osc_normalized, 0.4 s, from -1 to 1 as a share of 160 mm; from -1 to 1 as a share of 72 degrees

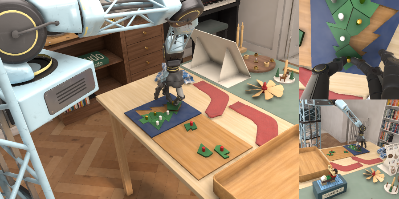R 812 98 56, 0 5 -100, 19 98 5, 7, tips 0 -17 175, 30 94 176, 0 13 178, -30 94 176. Camera -253 -632 861, 66 55 -52, 59 -80 -9

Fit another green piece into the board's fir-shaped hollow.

[0.015, 0.014, 0.001, -0.028, 0.059, 0.011, 1.00, 0.000, 0.000, 0.000, 0.000, 0.000, 0.000, 0.000, 0.000, 0.000, 0.000, 0.000, 0.000]
